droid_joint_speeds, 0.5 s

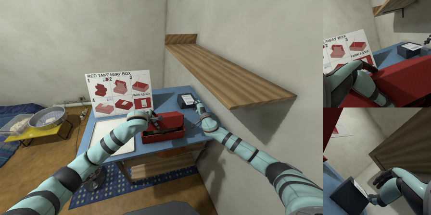R joints 24 49 -30 90 -44 -38 115, 626 -349 908, 82 -8 -57, 57 -3 82, 25, tips 12 21 104, 18 58 105, 3 58 105. L joints 51 15 -43 99 40 -89 106, 528 -69 930, 11 -50 -86, -99 -11 -6, 81, tips 14 10 103, 18 -84 106, 5 -87 105. Torso joints 254. Base. Head -11 36. Camera 137 -18 1387, 72 -15 -68, -19 -98 2

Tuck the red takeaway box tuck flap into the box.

[0.07, -0.05, -0.04, -0.15, -0.18, 0.07, 0.02, 0.69, 0.000, 0.000, 0.000, 0.000, 0.000, 0.000, 0.000, 0.000, 0.000, 0.00, 0.00, 0.00, 0.00, 0.00, 0.00, 0.00, 0.11, 0.000, 0.005, -0.001, -0.001, -0.004, -0.002, -0.001, -0.002, 0.001, 0.000, 0.000, 0.000, 0.000, 0.00, 0.00]
